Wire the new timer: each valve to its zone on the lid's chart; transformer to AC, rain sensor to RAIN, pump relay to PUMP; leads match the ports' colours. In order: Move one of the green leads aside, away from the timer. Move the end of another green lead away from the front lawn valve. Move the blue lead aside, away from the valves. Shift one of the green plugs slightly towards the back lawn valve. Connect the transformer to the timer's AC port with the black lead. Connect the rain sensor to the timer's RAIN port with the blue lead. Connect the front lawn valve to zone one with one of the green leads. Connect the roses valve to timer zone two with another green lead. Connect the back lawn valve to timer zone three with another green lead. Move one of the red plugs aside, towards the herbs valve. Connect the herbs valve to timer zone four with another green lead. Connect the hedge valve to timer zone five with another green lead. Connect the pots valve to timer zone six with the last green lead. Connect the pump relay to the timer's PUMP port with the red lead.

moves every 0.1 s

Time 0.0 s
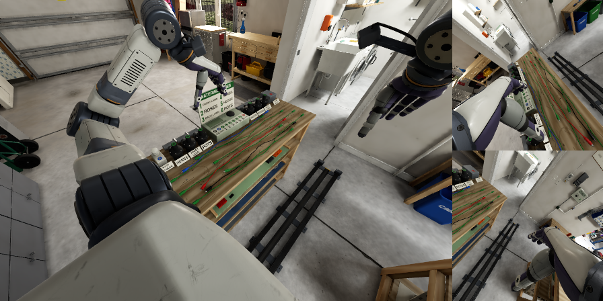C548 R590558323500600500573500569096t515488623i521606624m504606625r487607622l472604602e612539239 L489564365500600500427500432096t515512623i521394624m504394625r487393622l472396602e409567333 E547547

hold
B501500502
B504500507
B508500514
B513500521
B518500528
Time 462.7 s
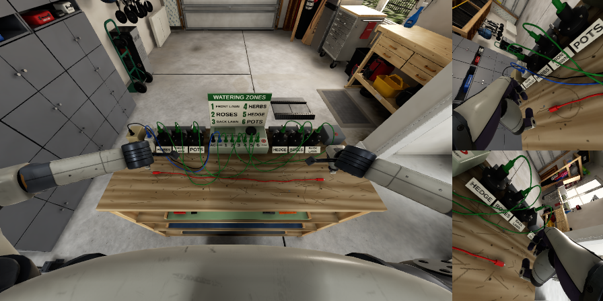C554 R608634327539592497520495598010t518529606i517565608m507544574r490540566l479539559e640573244 L420636334462592496521504402010t517471606i518435608m506457574r490460566l478461559e372574271 E500553

R501518493496494481500 L500516499496506519500e514510520
R501517496497494481500 L501516499496506518500
R500519496496493481500 L501517499496506518500
R500519497496493481500 L501517499496507518500
R500519497496494482500 L501516499496506518500
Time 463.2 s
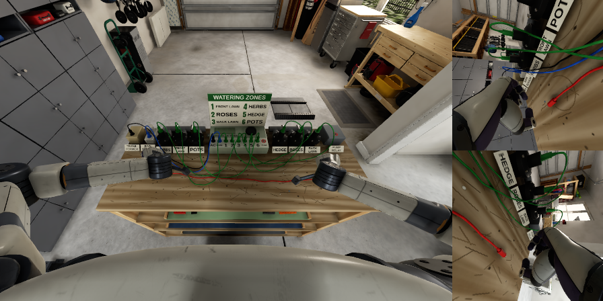C554 R609642325565576497508497600010t518529606i517565608m507544574r490540566l479539559e635585248 L419643334436577496510503401010t517471606i518435608m506457574r490460566l478461559e380581281 E500553

R500519498497495485500 L501517499497505516500
R500519499498496489500 L501517500498504512500
R500513500499498494500 L500512500499503507500
hold
L500500500500500500500
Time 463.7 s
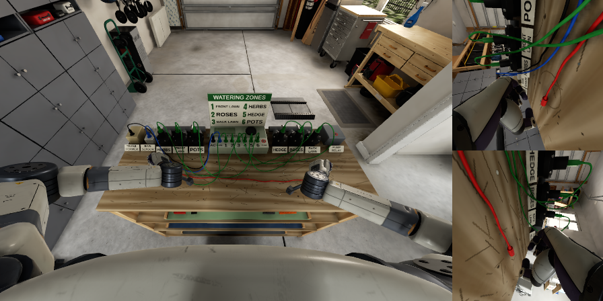C554 R610650324579561499501500600010t518529606i517565608m507544574r490540566l479539559e631592250 L419650333421561499502500400010t517471606i518435608m506457574r490460566l478461559e385586284 E500553

hold
R500501500 L500501500
R500508500 L499508500
R499515500 L499515500e503503502
R499519500 L499518500
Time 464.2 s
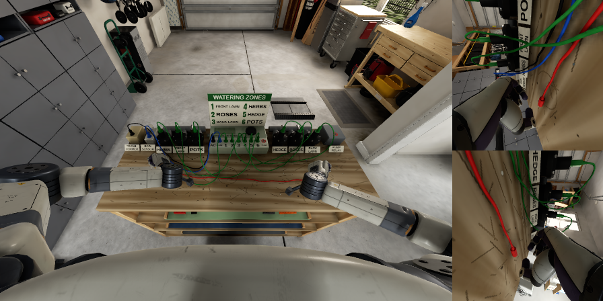C554 R610653324579561499501500600010t518529606i517565608m507544574r490540566l479539559e631594250 L418653333421562498502500400010t517471606i518435608m506457574r490460566l478461559e386587285 E500553

R500518500 L500517500
R500515500 L500515500
R500512500 L500512500
R500509500 L500510500
R500508499t500505500i501495500 L500508500t501498500i501505500
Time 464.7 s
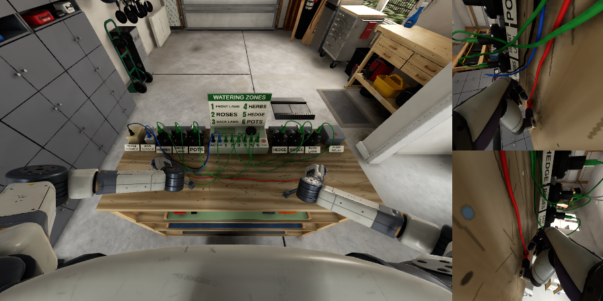C554 R610660325579561499501500600010t518529606i517565608m507544574r490540566l479539559e629597250 L418660333421562498502500400010t517471606i518435608m506457574r490460566l478461559e388590285 E500553

R500507500 L500506500
R500506500i501495500 L500505500t500497500i500505500
Ri501495500 Lt500497500i500505500
L500505499
R500506499499499500500t501502500i501495500 L500505499t501497500i501505500
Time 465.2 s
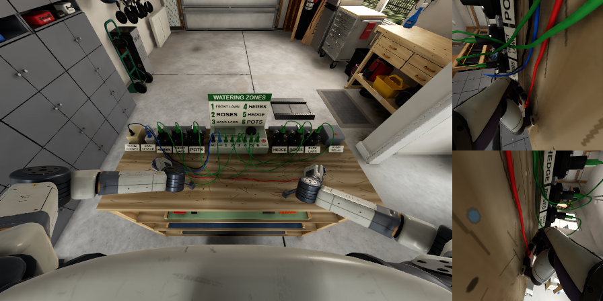C553 R610661325579561499502499600003t517534606i518561608m507544574r490540566l479539559e628598250 L418661334421562499502501400004t517467606i518440608m506457574r490460566l478461559e389590286 E500553

Rt501498500i501495500 Lt501502500i500501500
Rt502509495i502490494m500500499r500500499l500500499 Lt502490495i502511494m500500498r500500499l500500499
Rt503520487i504480486m500500497r500500497l500500497 Lt503479487i505521485m500500497r500500497l501500497
Rt504528480i506474479 Lt505472481i507527479m500500497
Ri506474480m500500497r500500497l501501497 Lm500500497r500500497l501499497
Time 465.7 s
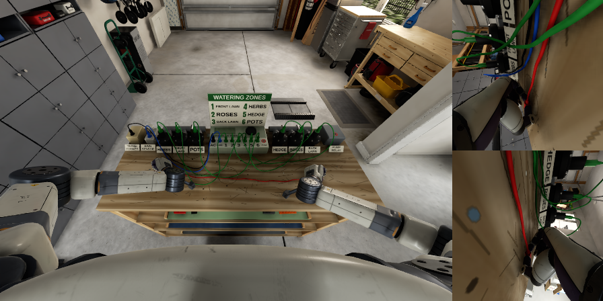C553 R610661326579561500501498600002t517535605i518560607m507544571r490540563l479539557e628598250 L418661334421562499502501400002t517465606i518440608m506457572r490460564l479461557e389590285 E500553

Ri506473479m500500497r500500497l501501498 Lt505473480i507528478m500500497r500500497l501500498
Rt505527480m500500497l501501498 Lm500500497l500500498
R500505498m500500497r500500497l500500498 L500504498m500500497r500500497l500500498
R499500497 L500498495
R498495495i507472478m500500497r500500497l500500498 L498492491498500499500i507529477m500500497r500499497l500499498
